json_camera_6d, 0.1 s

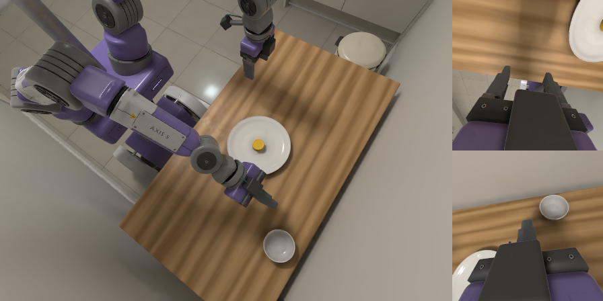R 116 136 585, 72 58 38, -54 81 -20, 0. L 93 -260 689, 10 30 95, -57 80 -19, 70. Camera 705, -11 -30 -95
{"right": {"position": [0.116, 0.136, 0.585], "rotation": [0.429, 0.063, -0.901, -0.543, 0.815, -0.202], "gripper": 0.000}, "left": {"position": [0.093, -0.260, 0.689], "rotation": [0.815, 0.520, -0.255, -0.570, 0.799, -0.191], "gripper": 0.070}}

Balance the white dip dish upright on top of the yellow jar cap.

{"right": {"position": [0.111, 0.166, 0.588], "rotation": [0.430, 0.065, -0.900, -0.543, 0.816, -0.200], "gripper": 0.040}, "left": {"position": [0.093, -0.260, 0.689], "rotation": [0.815, 0.520, -0.254, -0.570, 0.799, -0.191], "gripper": 0.070}}
